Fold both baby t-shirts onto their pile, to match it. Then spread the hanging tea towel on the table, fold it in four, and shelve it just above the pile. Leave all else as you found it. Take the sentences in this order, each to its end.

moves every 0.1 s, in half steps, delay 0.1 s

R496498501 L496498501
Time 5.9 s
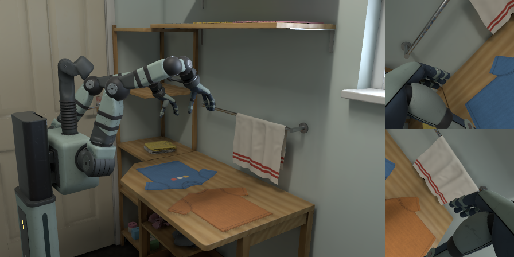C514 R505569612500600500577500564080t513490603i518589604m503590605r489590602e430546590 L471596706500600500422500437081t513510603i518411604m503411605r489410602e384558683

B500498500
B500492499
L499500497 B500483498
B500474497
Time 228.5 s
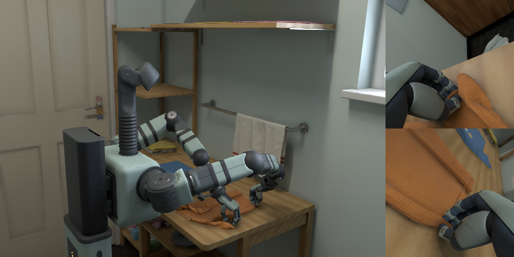C514 R568672618500600500451500587000t514537601i517548603m504551603r489550602e546600541 L536674578500600500406500535000t514463600i518450603m503450603r490450602e479587634

R495504502t501510496i500491498m500497500r500497500 L493504502t501490497i499509498m500503500r500502500
Rt501511495 L493504502t501490496m500503499
R495506502i499490497m500497499r500498500 L492504504t502489496i500510497m500504499r500502500
R495506502t501513495i499490496m500497499r500498500 L492506504t502488495i500511496m500504499r500503500
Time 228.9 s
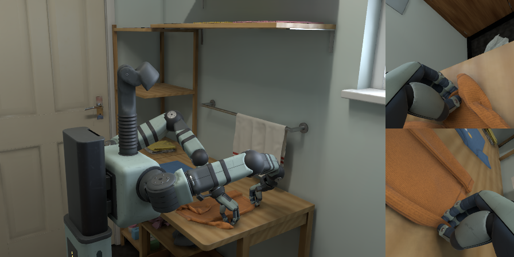C514 R568672618500600501451500587000t514536601i518547604m504548603r489547602e546600542 L535674578501600500406501535000t513463601i517450604m503451604r490452602e478587634

R494506504r500498500 L492506504
Ri500490496r500498500 L492504504i500512496m501504499
Rt501514494i500489496m500498500
hold
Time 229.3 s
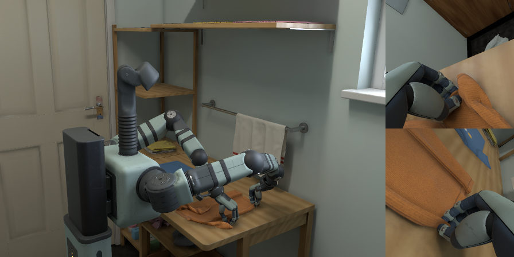C514 R567672619500600501451500587000t514537602i518547604m503547603r489545602e546600542 L535674578501600500406501535000t514463601i517450605m503452604r490454602e478586635

R496506501r500499500 Lt501487494m500504498
Ri498488496m500497499 Lr500501500
Rr500499500
Rt501515493r500499500
R497506501i500488495m500497499r500499500 Lm500504499
Rt502516493r500499500
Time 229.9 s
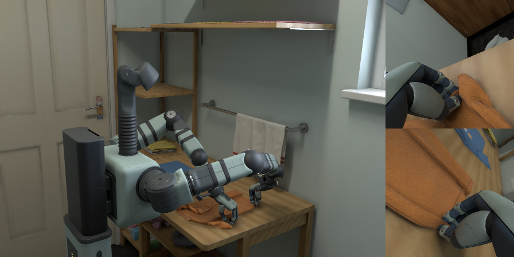C514 R567672619500600501451500587000t513536602i517546605m503545603r489544602e546600542 L534674578501600500406501535000t514463602i518450605m504452604r490455602e478586635

hold
Rr500499500 Li499512496m500504498
Ri498488495
R496504499498500499500t501516493 L495500502500502500500t501486494
R496502499496500499500 L495492502498504499500
